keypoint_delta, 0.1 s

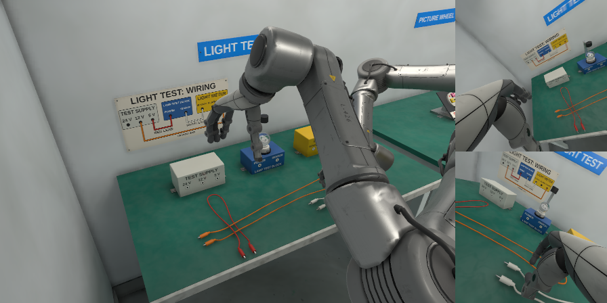R 339 708 876, -17 99 2, -51 -10 86, 9, tips 17 32 122, 19 67 123, 6 47 80, -11 43 71. L 12 324 562, 0 100 0, 68 0 -73, 104, tips 9 10 133, 25 -112 135, 7 -113 135, -11 -113 131. Base. Camera 777, -2 52 85, 100 4 0

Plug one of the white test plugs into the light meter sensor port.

R509523489501500497497499505t500501500i499501500m500500501r500499500 L500500500500500500500500500 B500500500
